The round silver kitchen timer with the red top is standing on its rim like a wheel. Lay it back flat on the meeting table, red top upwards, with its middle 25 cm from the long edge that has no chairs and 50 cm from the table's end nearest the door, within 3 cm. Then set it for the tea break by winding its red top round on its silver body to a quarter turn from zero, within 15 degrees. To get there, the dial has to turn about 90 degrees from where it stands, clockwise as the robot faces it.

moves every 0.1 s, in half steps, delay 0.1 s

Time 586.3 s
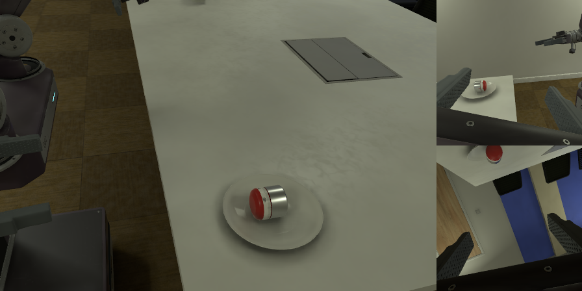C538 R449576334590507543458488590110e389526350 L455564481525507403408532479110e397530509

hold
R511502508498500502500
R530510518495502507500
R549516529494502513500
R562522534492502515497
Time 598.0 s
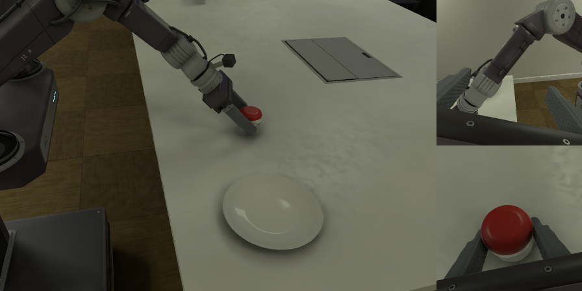C538 R529629447571571498497500400061e437543419 L455565481525507403408532479110e397529509

R500498498500500500527
hold
hold
hold
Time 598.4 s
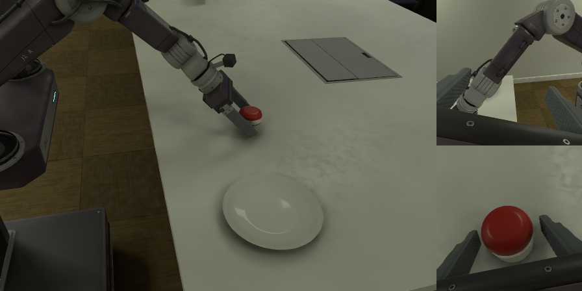C538 R529629447571571498497500400088e438543419 L455565481525507403408532479110e397529509

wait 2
R498494500499492504500
R496488499499484508500
R496484499499480508500
R498484502499478508500
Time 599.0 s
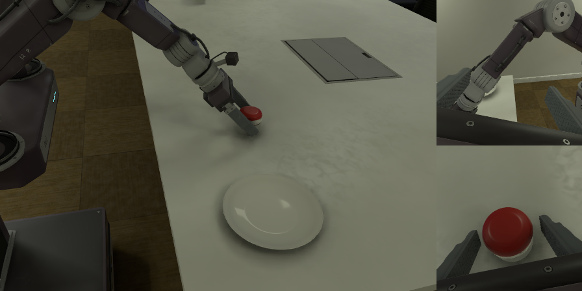C538 R529627447568574504507499400088e437541417 L455565481525507403408532479110e397529509

R498486502499478510500
R498486500499478508500
R498488500499478506500
R496490499499480506500
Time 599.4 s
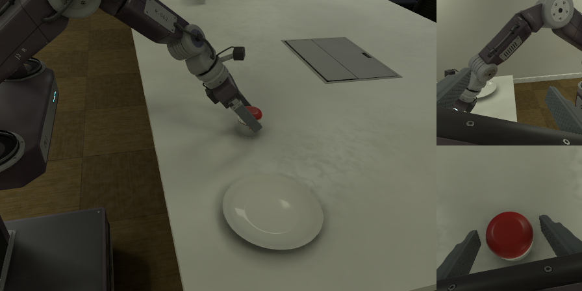C538 R529624448562577514523499403088e438539413 L455565481525507403408532479110e397529509

R498490500499478506500
R498490500499476506500
R496492499497474506500
R496492501497472504500
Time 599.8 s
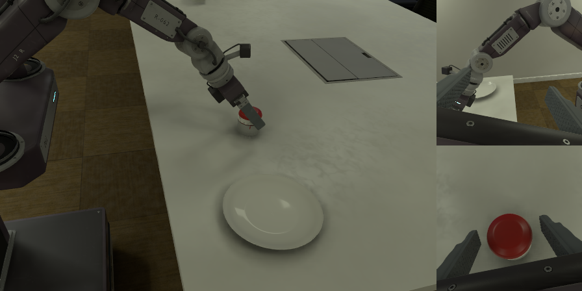C538 R528623448554581524541499409088e439539409 L455565481525507403408532479110e397529509

R496494501500468502500
R498498502500466502500
R498498502500460500500
R498498502500452500500
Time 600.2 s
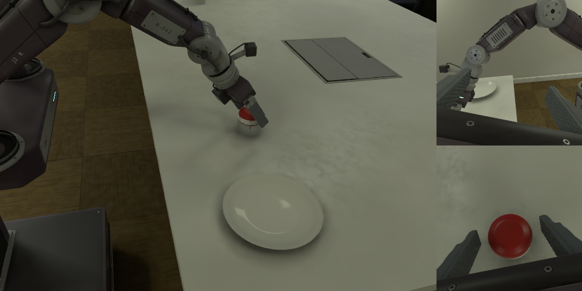C538 R528622448545581537564500423088e441540405 L455565481525507403408532479110e397529509

R496498501500448500500
R496498501502448500500
R496498501502454500500
R496498501500460498500
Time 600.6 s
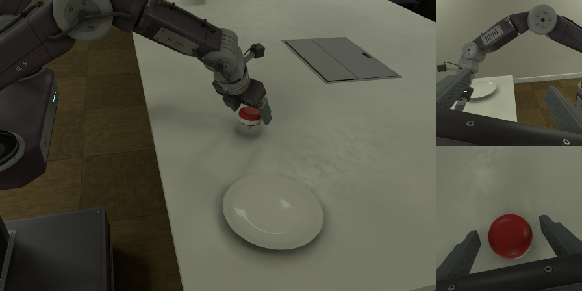C538 R527622449530581550585500448088e448546401 L455565481525507403408532479110e397529509

R496498499500466498500
R498498500500474500500
R498500500500486500500
hold
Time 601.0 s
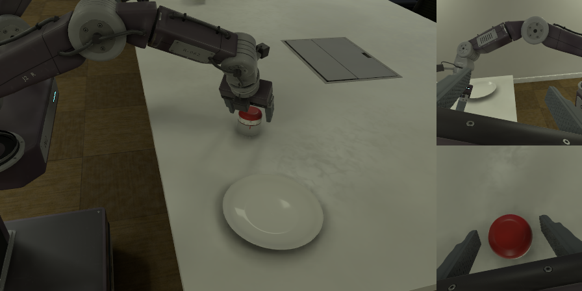C538 R527622449520581555594500466088e452553400 L455565481525507403408532479110e397529509

hold
hold
R498498498500500500460
R498498498500500500460
R498498500500500500460
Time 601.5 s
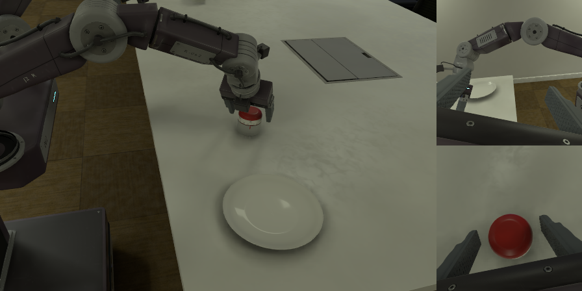C538 R527622449520581555594500466086e452553400 L455565481525507403408532479110e397529509

R498498500502500500460
R498498500502500500460
R498500498500500500490
R498506498500500500490
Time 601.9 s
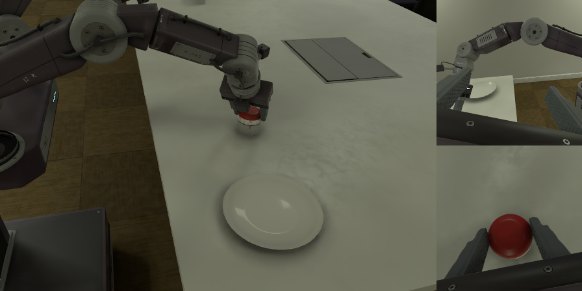C538 R527622449520581555594500466061e452553400 L455565481525507403408532479110e397529509

R498510498500500500490
R498512500
R498514500
hold
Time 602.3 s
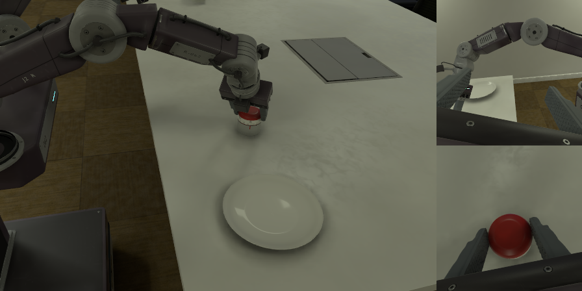C538 R527622449521581555594500465061e452553400 L455565481525507403408532479110e397529509

hold
R498514498500502502500
R498514498500508502500
R500514498500516500500
R500514498498524502500
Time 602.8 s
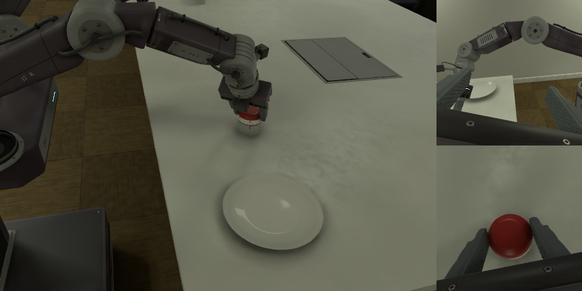C538 R527622449524580554591499460061e451551400 L455564481525507403408532479110e397530509

R500516498498532502500
R501516496498536502500
R501516496498536502500
R501516496498536502500
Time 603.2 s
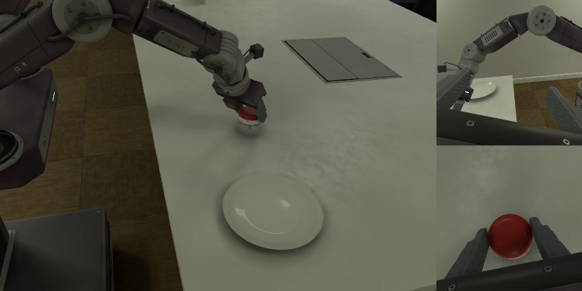C538 R528622449537580546578499438061e445544402 L454564481525507403408532479110e397530509

R501516496500536502500
R501518496500534502500
R501516496498534502500
R501518496499536504500
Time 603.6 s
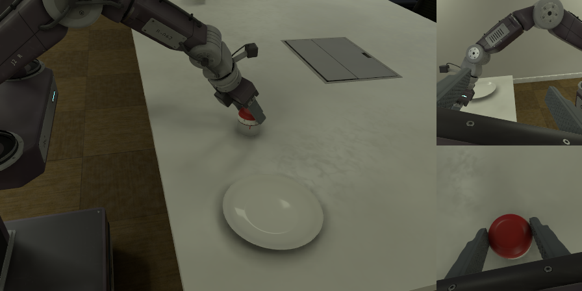C538 R528622448548580535559499419061e441540406 L454564481525507403408532479110e397530509

R501518496499536504500
R499518496500536502500
R498518498499534504500
R498518498499534504500
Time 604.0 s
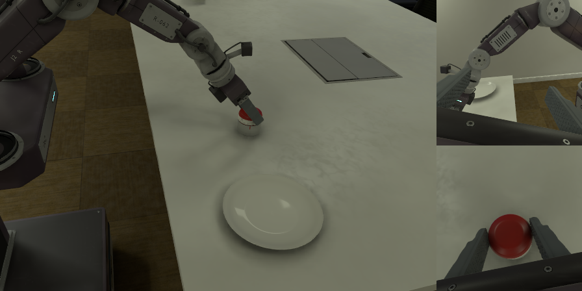C538 R528622447557580519533499405061e439539410 L455564481525507403408532479110e397530509

R498518498499536504500
R498518498499536504500
R496518497501536504500
R496518497501536504500
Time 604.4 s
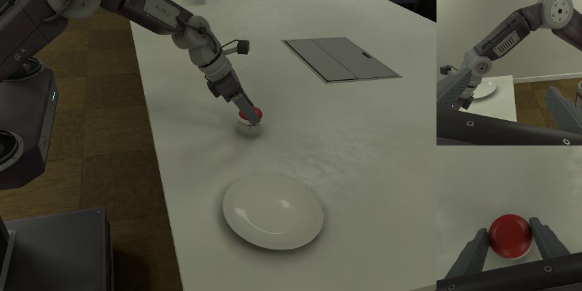C538 R529622447560580505509499400061e438541415 L455564481525507403408532479110e397529509

R496516497501536504500
R496518497501536504500
R496516497501536504500
R496516497502536502500
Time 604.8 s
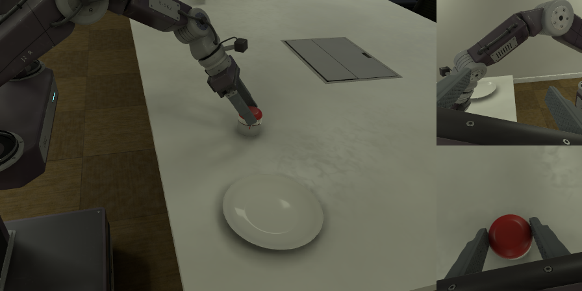C538 R529622446559580489482499402061e439546421 L455564481525507403408532479110e397529509

R496516497502534502500
R496516497502528502500
R498516498502522502500
R498516500
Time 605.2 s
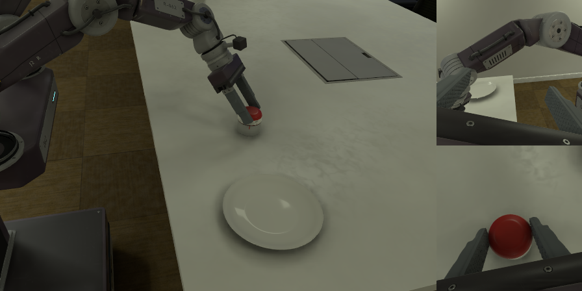C538 R528622446555580477462499408061e441553425 L455564481525507403408532479110e397529509

R498516500502504502500
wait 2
R498514500502500502527
R496510501
R485494506
